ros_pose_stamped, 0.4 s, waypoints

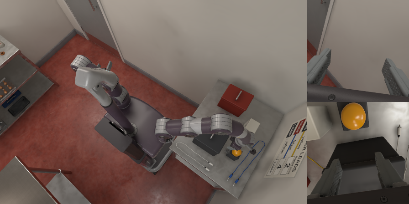R 285 -559 209, 0 10 -100, -100 -3 0, 61. L 204 488 355, 83 50 -25, 56 -78 28, 94. Base. Camera -132 -384 1451, 26 32 -91, 61 -78 -10
right_pose: {position: {x: 0.2854, y: -0.5594, z: 0.2088}, orientation: {x: -0.718, y: 0.694, z: 0.035, w: 0.034}}
right_gripper: {position: 0.0611}
left_pose: {position: {x: 0.2038, y: 0.4879, z: 0.3555}, orientation: {x: -0.723, y: -0.324, z: -0.606, w: 0.077}}
left_gripper: {position: 0.0940}
base: {forward: 0.0000, left: 0.0000, turn_left: 0.000}

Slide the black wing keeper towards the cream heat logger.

right_pose: {position: {x: 0.2839, y: -0.5558, z: 0.1619}, orientation: {x: -0.717, y: 0.693, z: 0.053, w: 0.051}}
left_pose: {position: {x: 0.2039, y: 0.4879, z: 0.3555}, orientation: {x: -0.723, y: -0.324, z: -0.605, w: 0.077}}
